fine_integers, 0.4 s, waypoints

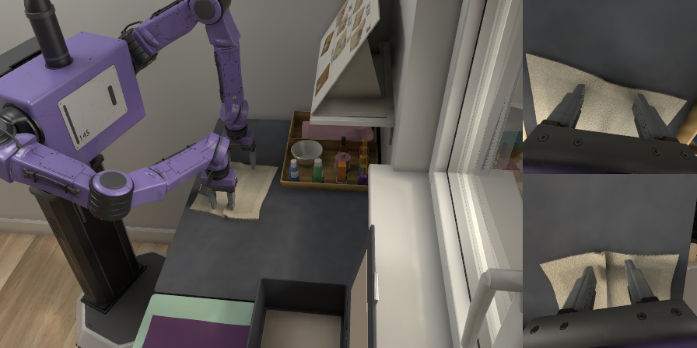R 391 125 793, 0 0 -100, -93 -36 0, 44. L 335 318 784, 0 0 -100, 94 35 0, 72. Base. Camera 1075 -710 1829, -41 63 -66, 87 49 -7
39097,12500,79329,25849,-17791,-4,4435,33503,31837,78419,17880,25808,41,7200,0,0,0

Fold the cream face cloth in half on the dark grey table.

39180,12473,77640,25847,-17815,-10,4435,33650,31885,77572,17884,25829,13,7200,2,-1,-2
